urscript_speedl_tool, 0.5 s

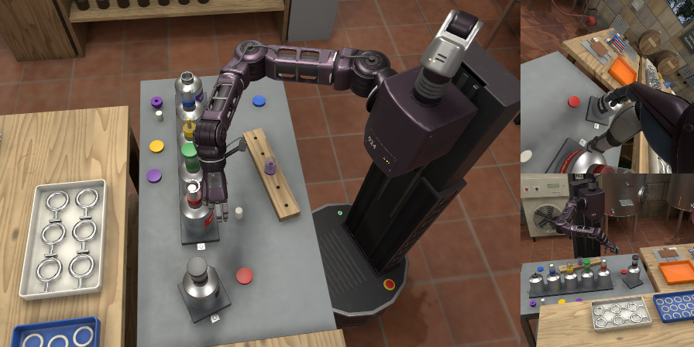R -66 1009 530, 0 100 1, 11 1 -99, 71, tips 13 -2 105, 20 81 106, 5 81 105, -8 34 55, -18 33 50. Base. Camera 1250, 3 85 53, 100 -4 0

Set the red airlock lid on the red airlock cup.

speedl(in_tool([0.077, 0.141, 0.157, 0.01, 0.01, -0.31]), a=5)
rq_move(32)
set_thumb([0.000, 0.000, 0.000])
set_index([0.000, 0.000, 0.000])
set_middle([0.000, 0.000, 0.000])
set_ring([0.000, 0.000, 0.000])
set_little([0.000, 0.000, 0.000])
set_base([0.000, 0.000, 0.000])
